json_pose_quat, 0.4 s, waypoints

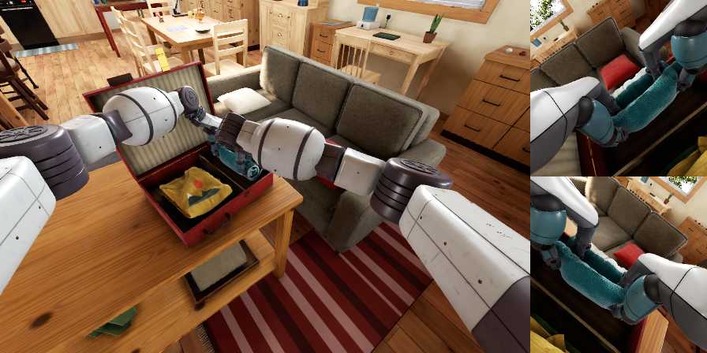R 829 68 865, -3 11 -99, 84 -54 -9, 10, tips 19 39 153, 30 69 155, 6 70 155. L 933 176 866, -10 3 -99, -57 82 9, 13, tips 22 -36 155, 29 -71 156, 6 -69 155. Base. Head 0 45. Camera 195 0 1450, 71 0 -71, 0 -100 0
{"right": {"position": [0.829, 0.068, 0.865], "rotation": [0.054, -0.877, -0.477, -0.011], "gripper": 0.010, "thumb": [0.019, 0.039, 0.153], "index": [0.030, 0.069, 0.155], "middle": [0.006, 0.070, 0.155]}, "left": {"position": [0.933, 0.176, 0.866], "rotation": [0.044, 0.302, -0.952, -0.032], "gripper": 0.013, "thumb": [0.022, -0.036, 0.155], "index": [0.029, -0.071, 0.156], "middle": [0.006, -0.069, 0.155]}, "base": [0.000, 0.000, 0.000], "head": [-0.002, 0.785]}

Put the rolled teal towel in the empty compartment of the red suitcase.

{"right": {"position": [0.829, 0.067, 0.850], "rotation": [0.080, -0.878, -0.472, -0.003], "gripper": 0.000, "thumb": [0.021, 0.045, 0.152], "index": [0.030, 0.067, 0.154], "middle": [0.006, 0.067, 0.154]}, "left": {"position": [0.933, 0.176, 0.852], "rotation": [0.057, 0.302, -0.950, -0.053], "gripper": 0.000, "thumb": [0.021, -0.042, 0.153], "index": [0.029, -0.066, 0.154], "middle": [0.006, -0.067, 0.154]}}
